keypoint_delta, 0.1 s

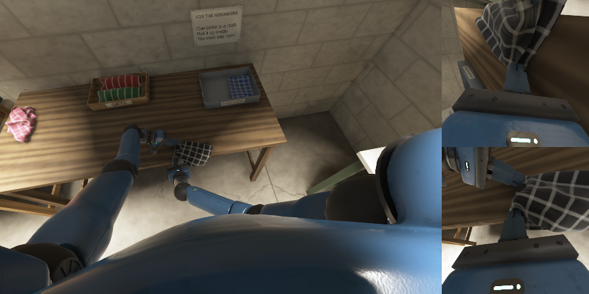R -227 814 358, -34 49 80, 94 15 30, 3. L -245 815 471, 73 67 14, -66 74 -13, 2. Base. Camera 836, 0 88 48, 100 0 0

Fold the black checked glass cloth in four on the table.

R501499499504501502496500499 L501499501503497501497504500 B500500500
